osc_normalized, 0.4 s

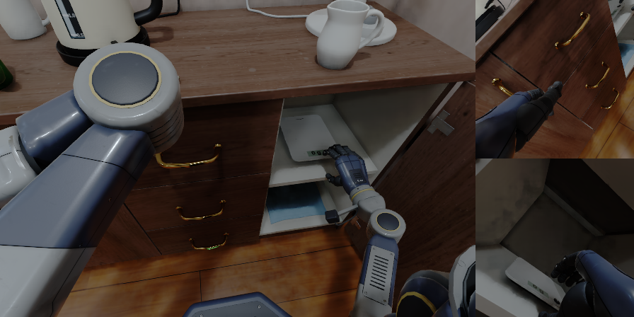R 500 -350 486, 74 0 -67, 67 0 74, 54, tips 15 12 124, 21 81 125, 4 81 125, -13 82 122, -28 84 110. L 300 274 646, 0 0 -100, -93 38 0, 0, tips 64 -95 80, 23 -81 105, 5 -84 111, -13 -79 106, -32 -69 91. Camera 109 -12 1029, 64 -10 -76, -16 -99 0

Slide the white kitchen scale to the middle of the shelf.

[-0.460, 0.005, 0.111, -0.002, 0.000, -0.003, -0.50, -0.001, -0.043, 0.000, 0.000, 0.047, 0.000, 0.000, 0.046, 0.000, 0.000, 0.046, 0.000, -0.002, 0.049, -0.014, 0.000, 0.000, 0.000, 0.000, 0.000, 0.000, 1.00, 0.000, 0.000, 0.000, 0.000, 0.000, 0.000, 0.000, 0.000, 0.000, 0.000, 0.000, 0.000, 0.000, 0.000, 0.000]
